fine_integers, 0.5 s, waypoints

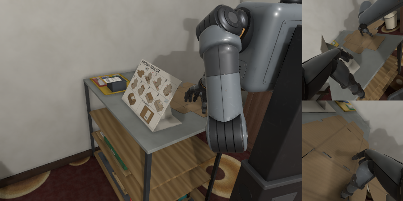R 612 -93 840, -3 -11 -99, 96 28 -6, 70, tips 17 -13 122, 29 104 124, 6 44 75, -13 40 67. L 283 101 993, 0 0 -100, -100 0 0, 96, tips 17 13 122, 29 -106 123, 6 -107 125, -18 -107 121. Base. Camera -469 566 1447, 85 -26 -46, -27 -96 5
61208,-9331,83967,18476,24769,-1650,7044,1682,-1293,12185,2889,10436,12404,560,4364,7495,-1310,4020,6686,28266,10063,99325,-22193,22190,-31,9600,1685,1263,12196,2906,-10597,12349,560,-10688,12460,-1799,-10704,12098,0,0,0

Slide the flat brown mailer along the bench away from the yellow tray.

58879,-10238,83467,18561,24888,-2106,7068,1682,-1267,12194,2905,10593,12350,560,4363,7484,-1293,4022,6675,28583,10112,99263,-22215,22211,-4,9600,1685,1263,12196,2906,-10597,12349,560,-10688,12460,-1799,-10704,12098,16,0,12
